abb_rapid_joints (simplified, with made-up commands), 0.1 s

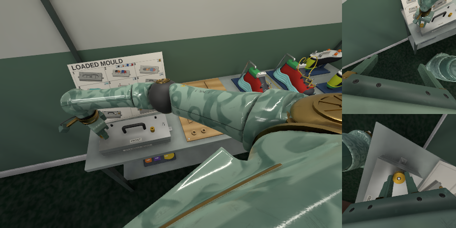R joints 71 -3 -82 49 96 -98 157, 529 13 62, 0 0 -100, 96 27 0, 31. L joints 37 105 -8 137 -98 78 -36, 365 324 399, 53 -20 -83, -77 -53 -36, 110. Torso joints 391. Base. Head -37 52. Camera 108 -45 591, 49 -37 -79, -60 -80 0
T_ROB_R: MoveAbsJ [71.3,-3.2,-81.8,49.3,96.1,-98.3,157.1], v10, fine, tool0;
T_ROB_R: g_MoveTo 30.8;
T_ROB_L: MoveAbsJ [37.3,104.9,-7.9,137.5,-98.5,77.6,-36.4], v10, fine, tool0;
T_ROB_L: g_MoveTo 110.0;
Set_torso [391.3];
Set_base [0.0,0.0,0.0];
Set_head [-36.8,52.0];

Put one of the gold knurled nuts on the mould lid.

T_ROB_R: MoveAbsJ [71.4,-3.2,-81.9,49.6,96.2,-98.4,163.5], v20, fine, tool0;
T_ROB_R: g_MoveTo 0.0;
T_ROB_L: MoveAbsJ [37.6,104.9,-8.2,137.5,-98.4,77.6,-36.4], v20, fine, tool0;
Set_base [0.1,0.0,0.0];
